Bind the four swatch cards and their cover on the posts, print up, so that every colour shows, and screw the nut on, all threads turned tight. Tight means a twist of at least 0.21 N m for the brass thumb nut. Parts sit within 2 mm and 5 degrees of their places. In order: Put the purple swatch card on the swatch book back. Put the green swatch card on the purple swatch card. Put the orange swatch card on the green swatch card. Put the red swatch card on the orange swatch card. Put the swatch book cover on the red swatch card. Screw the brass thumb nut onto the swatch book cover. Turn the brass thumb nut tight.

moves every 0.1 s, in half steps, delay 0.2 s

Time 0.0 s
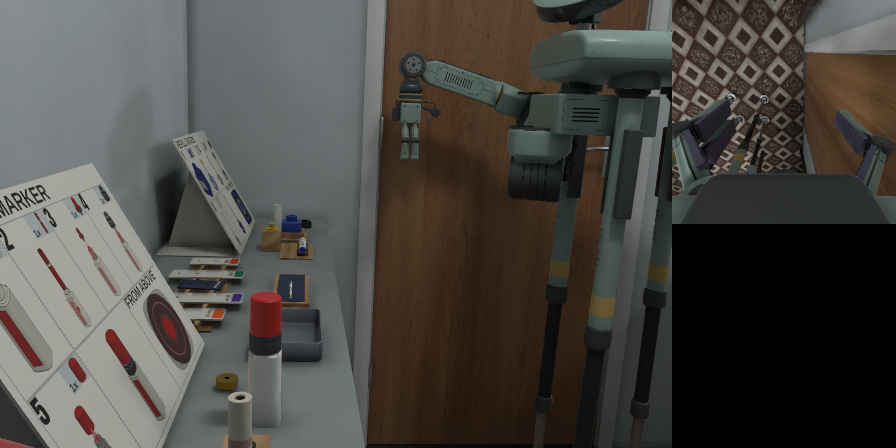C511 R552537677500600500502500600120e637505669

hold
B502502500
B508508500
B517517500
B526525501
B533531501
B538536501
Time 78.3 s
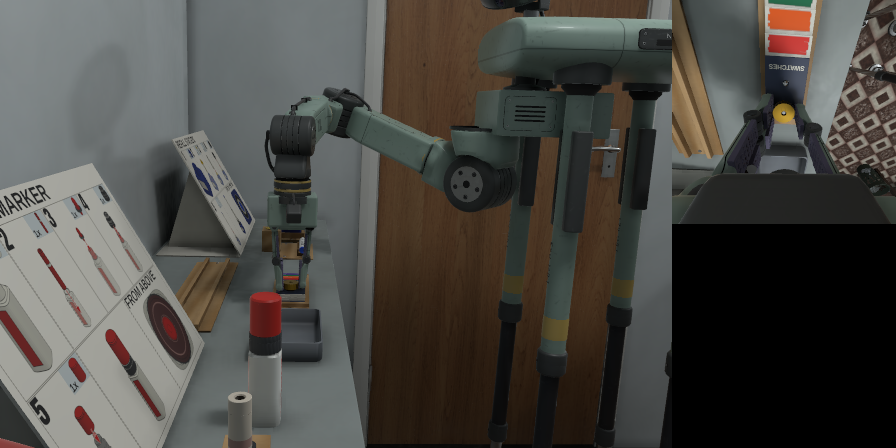C511 R485576512500600500600500507026e504507600

R500500500500500500510
R500500500500500500509
hold
hold
R500500500500494500500
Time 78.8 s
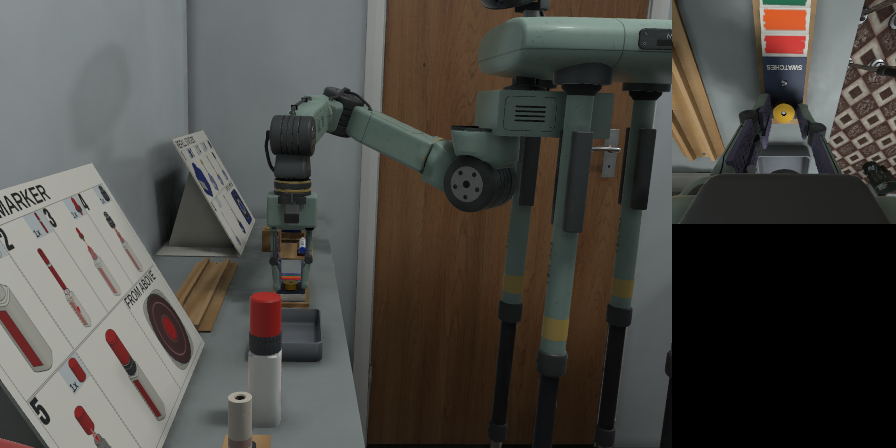C511 R485576512500600500600500505036e504506600

R500500500500466500500
R500500500500432500500e495518503
R500500500500404500500
R500500500500386500500
R500500500500378500500e489540505
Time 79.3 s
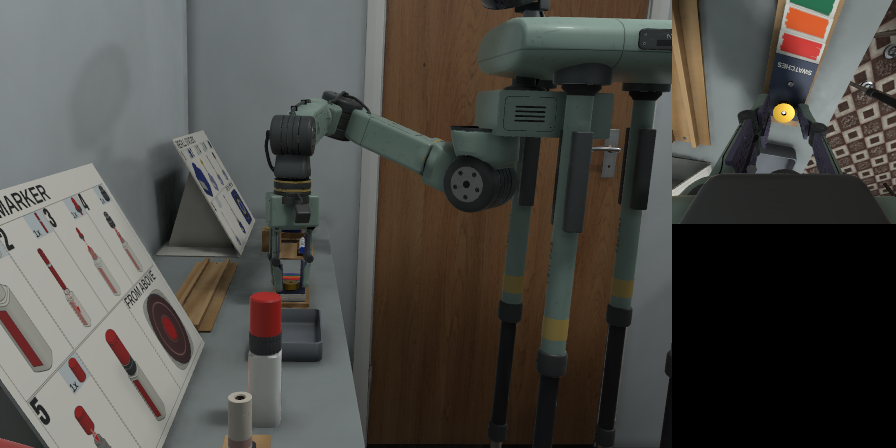C511 R485576512500600500593500536036e504508601

R500500500500380500500
R500500500500376500500e491532501
R500500500500378500500
R500502500500380500500e493530500
R500502500500380500500
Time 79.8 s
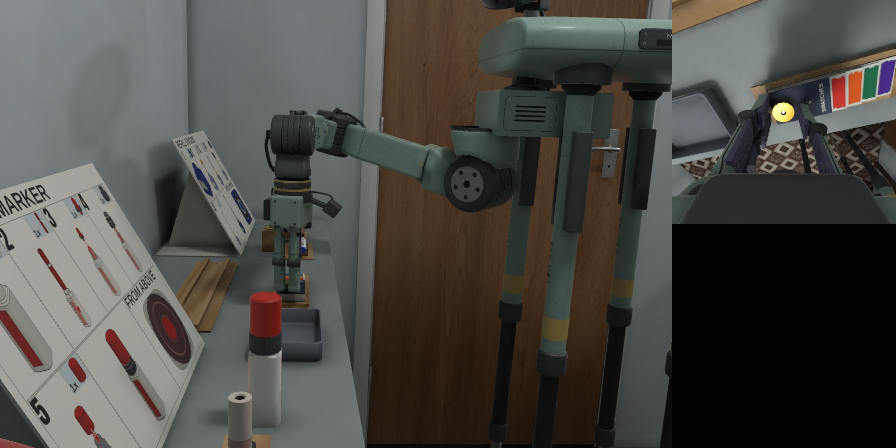C511 R485576512500600500511500599036e501518602

R500500500501378502500e493526497
R500500500501378502500
R500500500500390500500
R502500499500410500479e497516499
R500500500500446500500
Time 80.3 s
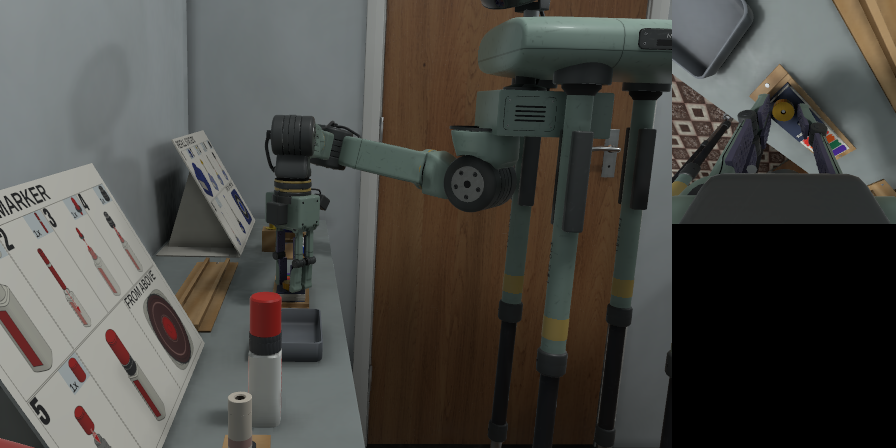C511 R485576512500600500419500558036e499526601

hold
hold
hold
hold
R500500500500504500500
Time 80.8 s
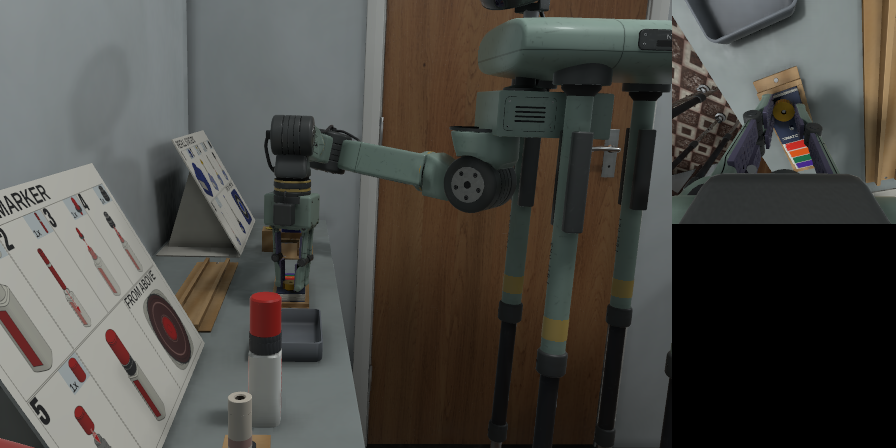C511 R485576512500600500404500529027e499528601

R500500500500530500500
R500500500500560500500
R500500500500584500500e504480502
R500500500500598500500
R500500500500606500500
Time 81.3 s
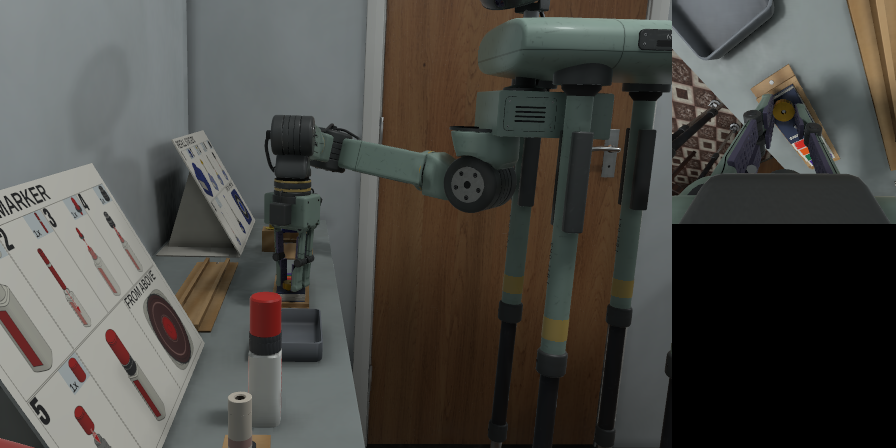C511 R485576512500600500416500554026e499528601

R500500500500608500500e506474501
R500500500500606500500
R500500500500608500500e507468500
R500500500500608500500
R500500500500608500500e508466497
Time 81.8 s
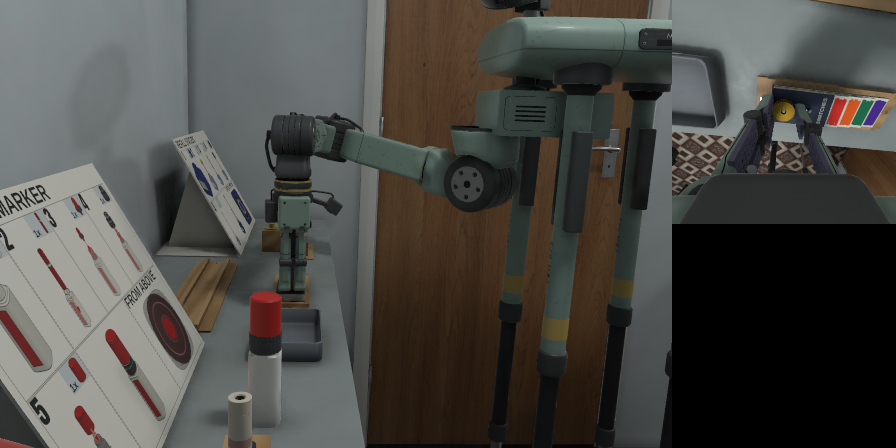C511 R485576512500600500493500600026e500521601

R500500500500596500500
R499500503500582500500
R499500503500572500500
R500500500500562500500e507476500
R502500499500548500500
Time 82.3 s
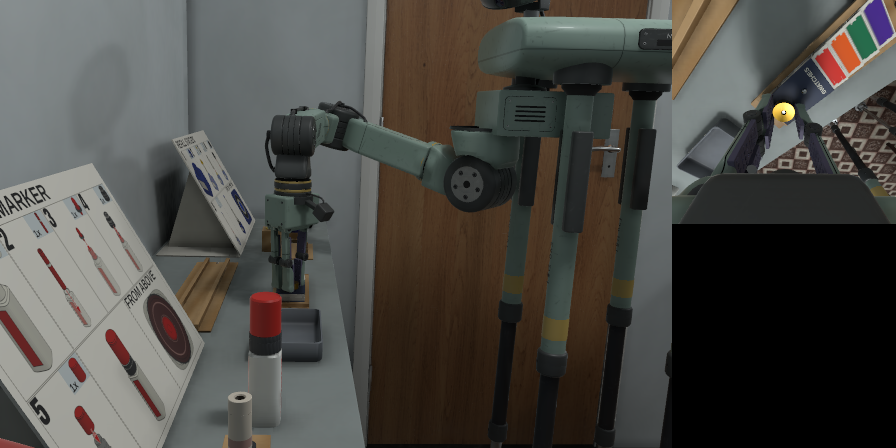C511 R485576512500600500570500572027e502514601

R500500500500538500500
R501500502499528498500
R501500502499522498500
hold
hold
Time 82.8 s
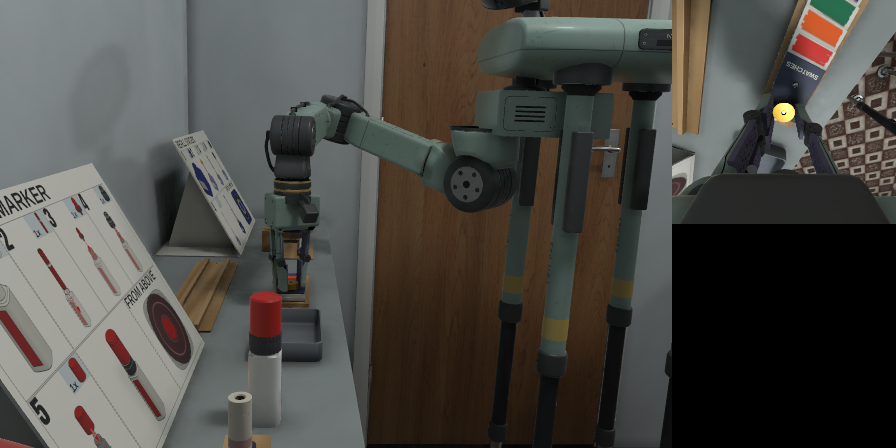C511 R485577512500600500590500543026e503510601

hold
R500500500500502500514
hold
hold
hold
hold
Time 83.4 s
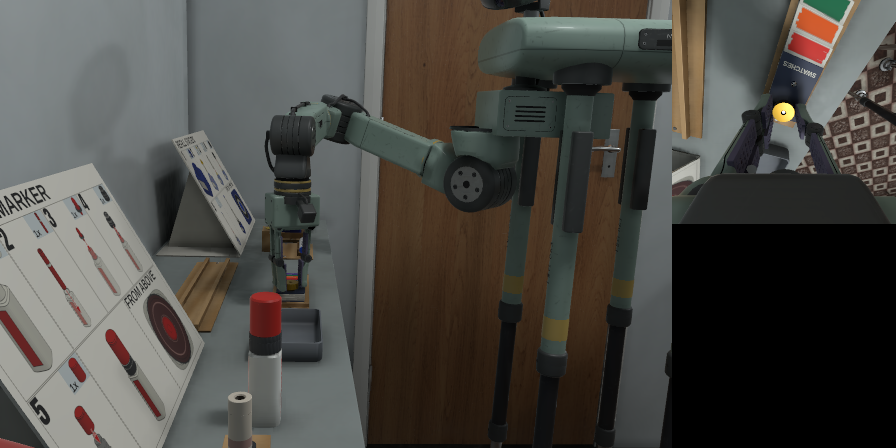C511 R485577512500600499592500539032e503510601

hold
R500494500500500500530
R500480500
R500458500
R500432500
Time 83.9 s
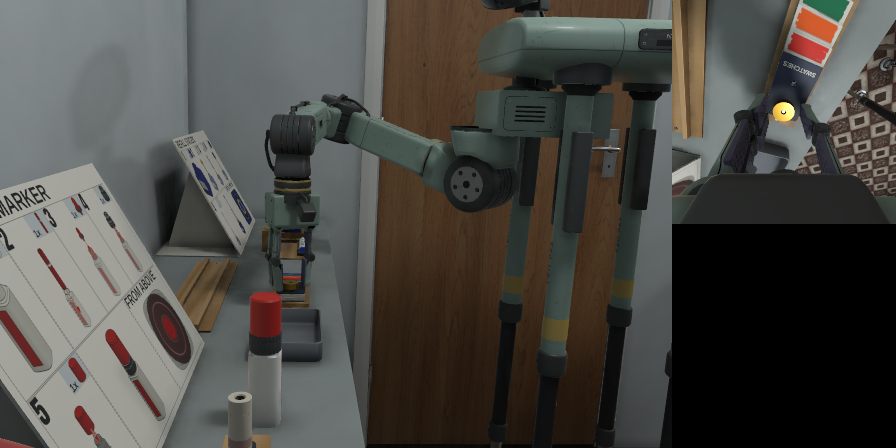C511 R485576512500600499592500539044e503510601

R500418500e514460495
R500422500
R500438500
R500460500
R500478500
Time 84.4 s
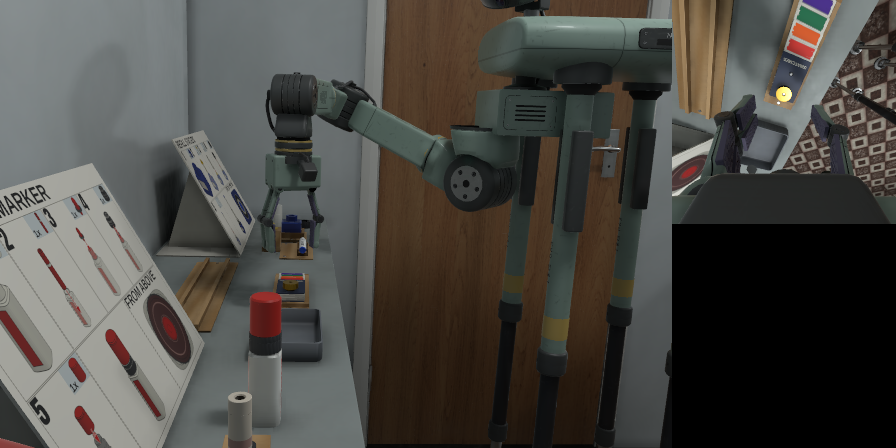C511 R485558512500600499592501539070e506503601

R500492500
hold
hold
hold
hold
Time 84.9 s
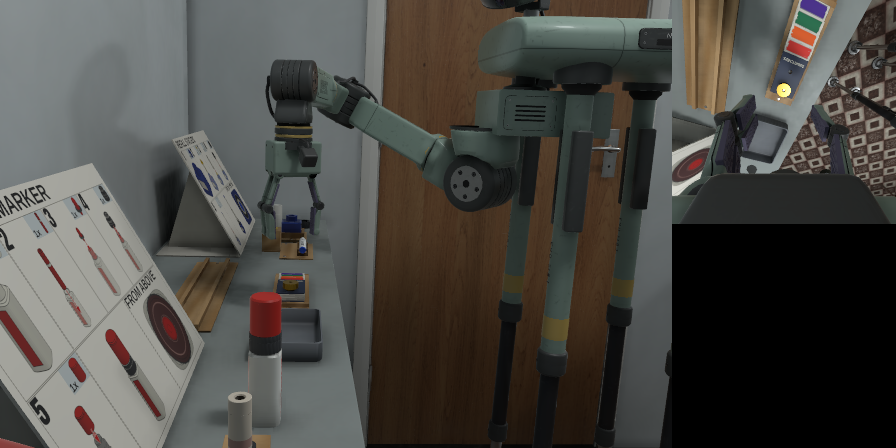C511 R485554512500600499592500539070e507501600

hold
hold
hold
hold
hold
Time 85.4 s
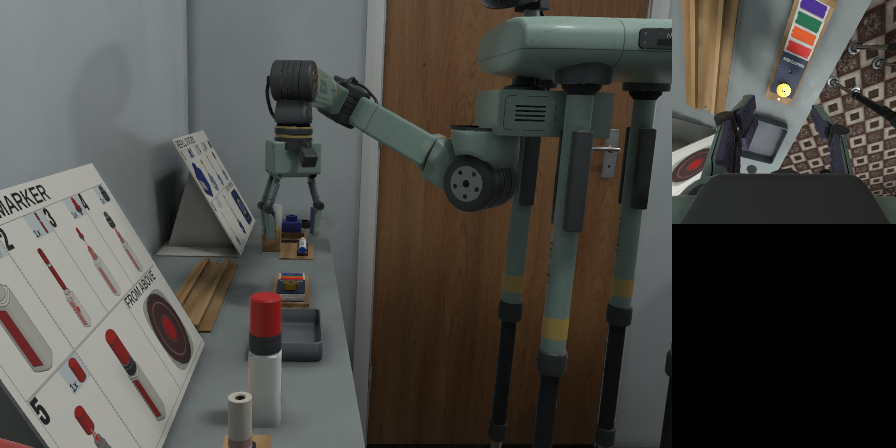C511 R485554512500600500592500539070e507501600

done
